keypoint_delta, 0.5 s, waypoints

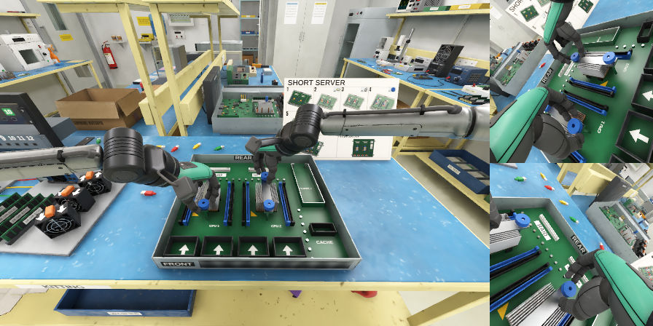R 58 350 396, 1 100 -1, -42 1 91, 31, tips 16 24 125, 23 70 125, 6 70 126, -10 41 60, -21 39 55. L -100 348 293, 1 100 0, -57 0 -82, 29, tips 16 -24 124, 24 -68 125, 6 -68 124, -10 -43 57, -22 -42 51. Base. Camera 433, 0 61 79, 100 0 0

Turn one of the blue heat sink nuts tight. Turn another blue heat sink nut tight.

R499498498531499531468499473t500500500i500500500m500500500r500499505l500500503 L500501498537499488460500512t499500501i500499500m500498501r500502508l501503507
